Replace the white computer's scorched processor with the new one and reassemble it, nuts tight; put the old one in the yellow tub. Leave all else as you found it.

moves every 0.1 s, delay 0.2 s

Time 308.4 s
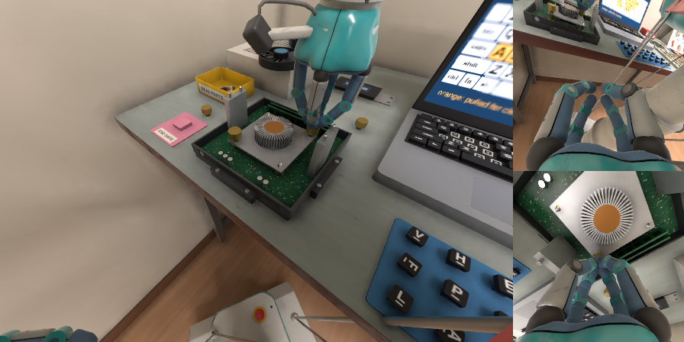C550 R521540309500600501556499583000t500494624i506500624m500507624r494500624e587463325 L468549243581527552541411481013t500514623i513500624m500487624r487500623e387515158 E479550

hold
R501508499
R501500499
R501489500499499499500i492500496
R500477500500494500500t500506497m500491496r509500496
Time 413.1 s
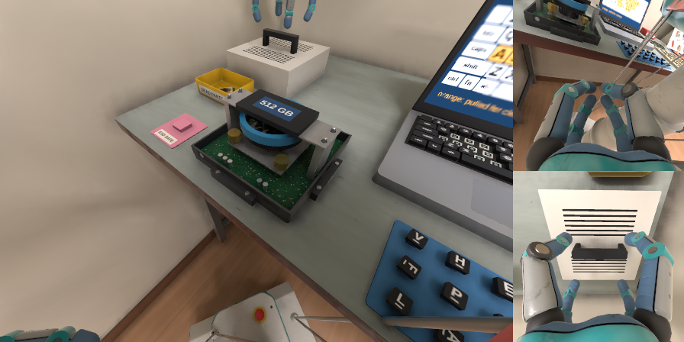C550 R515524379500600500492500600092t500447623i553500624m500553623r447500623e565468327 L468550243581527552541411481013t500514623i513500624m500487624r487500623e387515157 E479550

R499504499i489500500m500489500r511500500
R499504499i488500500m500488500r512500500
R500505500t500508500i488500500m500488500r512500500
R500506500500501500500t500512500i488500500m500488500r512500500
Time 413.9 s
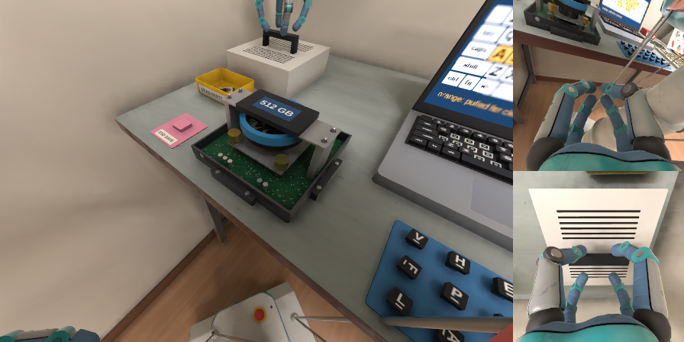C550 R515528379500600500493500600048t500469624i531500624m500531623r469500623e564470327 L468550243581527552541411481013t500514623i513500624m500487624r487500623e387515157 E479550

R500502500t500511497i487500496m500487496r513500496
R500501500t500502500i497500500m500498500r502500500
R500502499t500506498i491500497m500491497r509500497
Rt500495502i507500503m500506503r494500503
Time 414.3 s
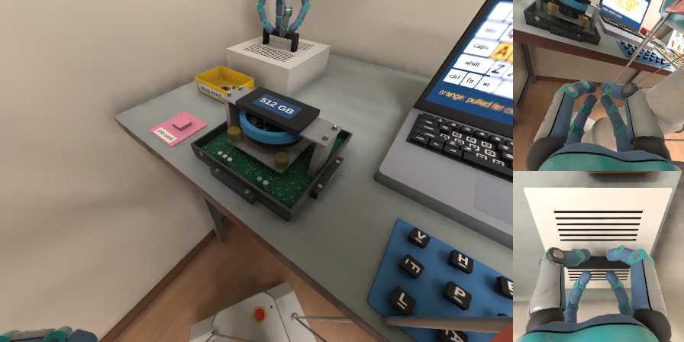C550 R514529379500600500493500600028t500478621i520500620m500520620r479500620e564469327 L468549243581527552541411481013t500514623i513500624m500487624r487500623e387515157 E479550

R500500499
Ri508500503m500508503r493500503
Ri504500501m500504501
Ri501500500r499500500
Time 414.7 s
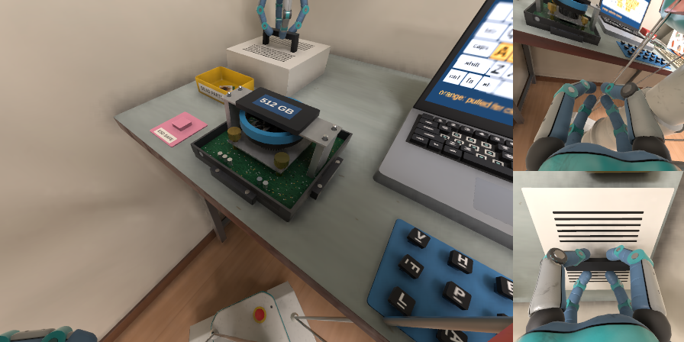C550 R514530379500600500493500600036t500475623i525500623m500524623r475500623e564470327 L468549243581527552541411481013t500514623i513500624m500487624r487500623e387515157 E479550

Rt500504500i495500500m500495500r505500500
Rt500512500i487500500m500488500r513500500
Rm500487500
Rt500504498i492500497m500492497r508500497
Rt500512492i480500488m500479488r521500487
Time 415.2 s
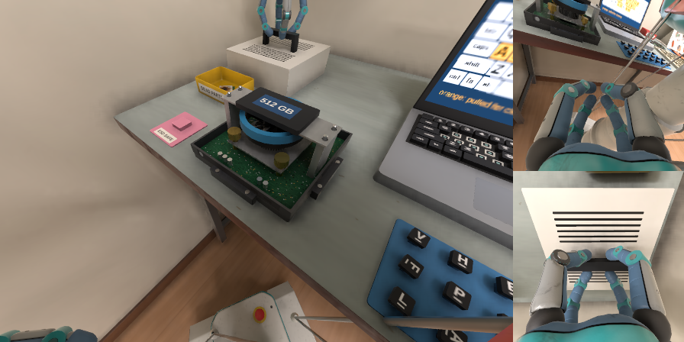C550 R514530379500600500493500600026t500481623i520500624m500521624r480500624e564470327 L468549243581527552541411481013t500514623i513500624m500487624r487500623e387515157 E479550

Rt500523484i467500474m500466474r534500473
R500497500t500526482i464500471m500464471r536500471
R500491499t500519489i472500481m500472481r528500481
R500484498i473500482m500473482r527500482
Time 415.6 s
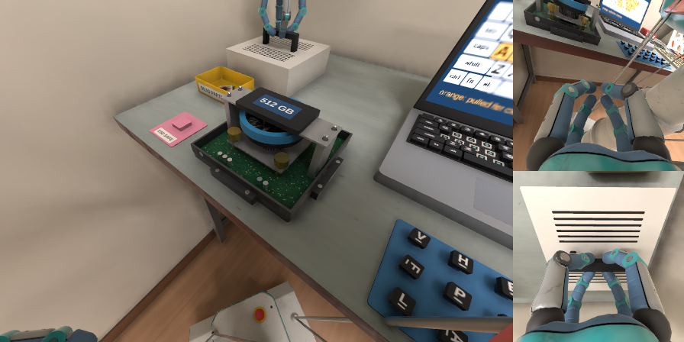C550 R514530379500600500493500600019t500484621i516500622m500516622r484500622e564470327 L468549243581527552541411481013t500514623i513500624m500487624r487500623e387515157 E479550

R500478496
R500473491t500520488i471500480m500471480r529500480
R499471482t500523485i468500475m500468475r532500475
R498472472t500525482i465500471m500465471r535500471
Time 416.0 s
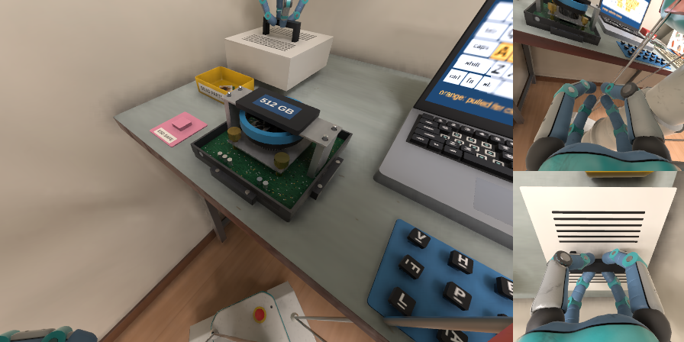C550 R514524378500600500493500600019t500484621i516500622m500516622r484500622e565467327 L468549243581527552541411481013t500514623i513500624m500487624r487500623e387515157 E479550

R497476462t500526481i464500469m500464469r536500469
R496479454
R495481451
R496482450500499499500e515488497
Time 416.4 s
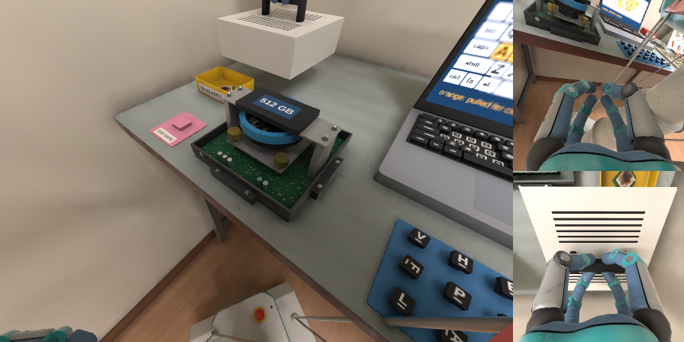C550 R513514365500600500493500600018t500484621i516500621m500516621r484500621e573462327 L468549243581527551541411481013t500514623i513500624m500487624r487500623e387515157 E479550

R495482450e509488498
R495482450e507490498
R495483449e503492499
R496483450e500491499
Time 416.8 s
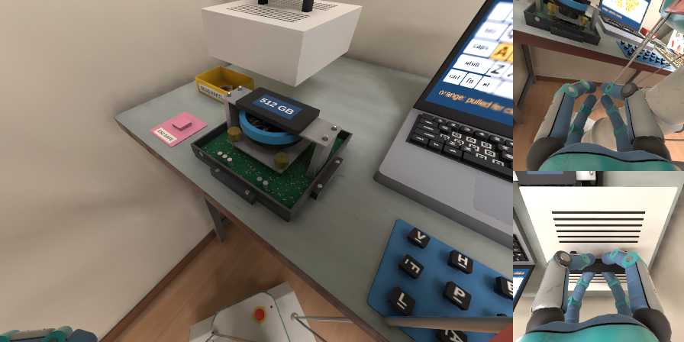C550 R511506343500600501492499600018t500484621i516500621m500516621r484500621e580458326 L468549243581527551541411481013t500514623i513500624m500487624r487500623e387515157 E479550

R495484451e496489499
R496486453
R496491458
R497499465499499500500
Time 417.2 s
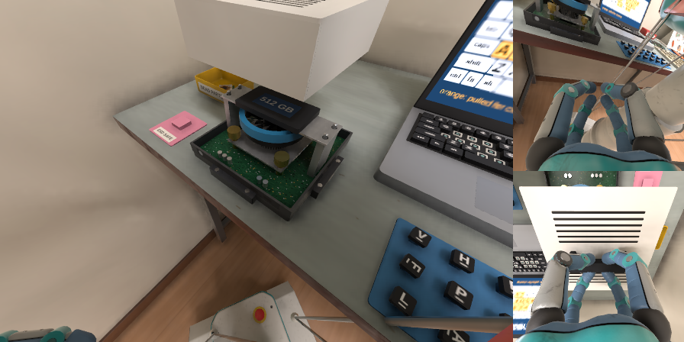C550 R508499322500600501492499600018t500484621i516500621m500516621r484500621e580452325 L468548243581527551541411481013t500514623i513500624m500487624r487500623e387514157 E479550

R498508475
R498514485
R499515492
R500511497i464499470r536499469
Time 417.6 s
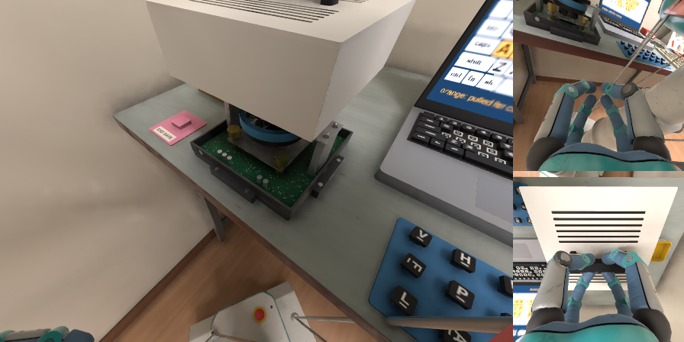C550 R507501308500600500491500600018t500484621i516500621m500516621r484500621e576452326 L468548243581527551541411481013t500514623i513500624m500487624r487500623e387514157 E479550

hold
R500500500i464499470r536499470
hold
Ri464499470r536499470
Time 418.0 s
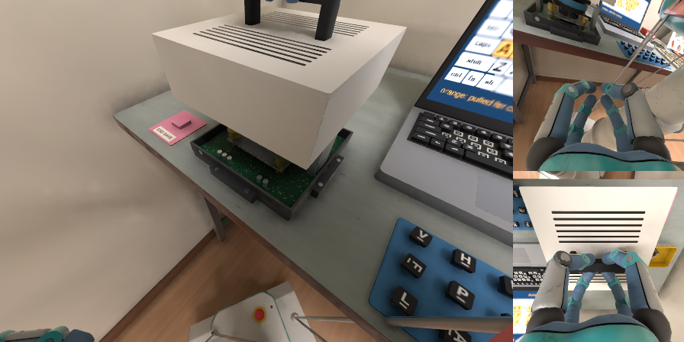C550 R507505307500600500491500600018t500484621i516500621m500516621r484500621e576455326 L468548243581527552541411481013t500514623i513500624m500487624r487500623e387514157 E479550

Ri464499470r536499470
R500502499i464499470r536499470
R501506500i464499470r536499470
R501508500i464499470r536499470
R500508500i464499470r536499470
R500511499i464499470r536499470
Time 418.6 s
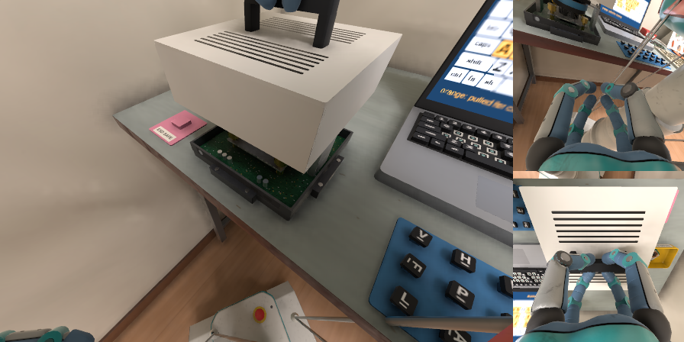C550 R507507307500600500491500600018t500484621i516500621m500516621r484500621e576456326 L468548243581527552541411481013t500514623i513500624m500487624r487500623e387514157 E479550

R500514499i464498470r536498470
R500516499i464498470r536498470
R500516499i464498470r536498470
R500515499i464498470r536498470
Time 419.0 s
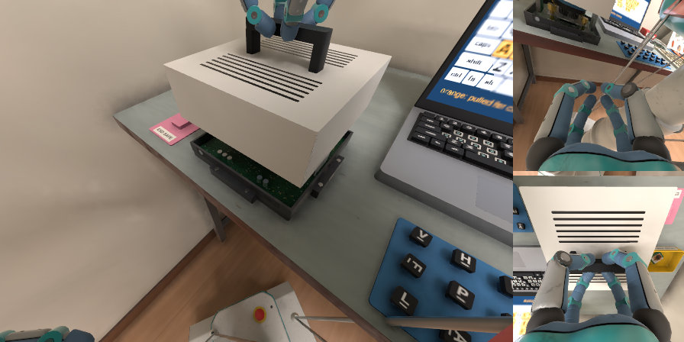C550 R507513307500600500491500600018t500484621i516500621m500516621r484500621e576459326 L468548243581527552541411481013t500514623i513500624m500487624r487500623e387514157 E479550

R500514500i464498470r536498470
R500511500i464498470r536498470
R500507499i464498470r536498470
R501502499i464498470r536498470
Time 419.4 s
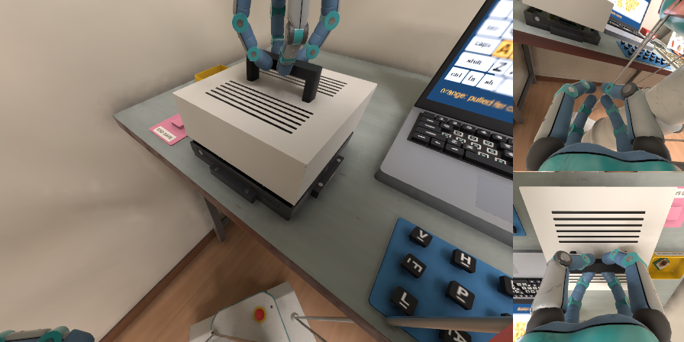C550 R507521307501600500491500600018t500484621i516500621m500516621r484500621e575464327 L468548243581527552541411481013t500514623i513500624m500487624r487500623e387514157 E479550

Ri464498470r536498470
Ri464498470r536498470
Rt500525482i464498470r536498470
R500499500t500528478i461498464m500461463r539498463
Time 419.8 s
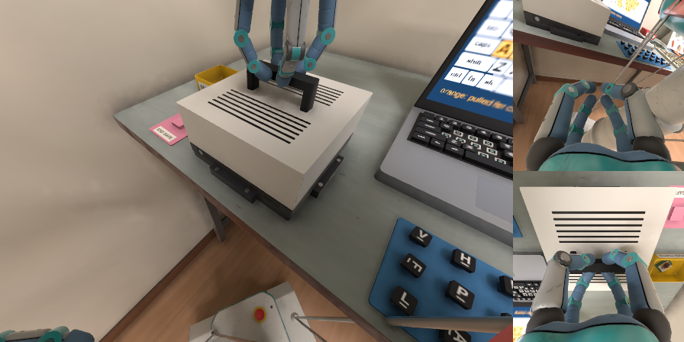C550 R507523307500600500491500600018t500484621i516500621m500516621r484500621e576465327 L468548243581527552541411481013t500514623i513500624m500487624r487500623e387514157 E479550

R500501500t500530475i459498460m500459459r541498459
R500503499t500531475i459498459m500459458r541498458
R501504499i459498459r541498458
R501506500i459498459r541498458
R501508500i459498459r541498458
R501509500i459498459r541498459
R501509500t500530475i459500458m500459458r541500458
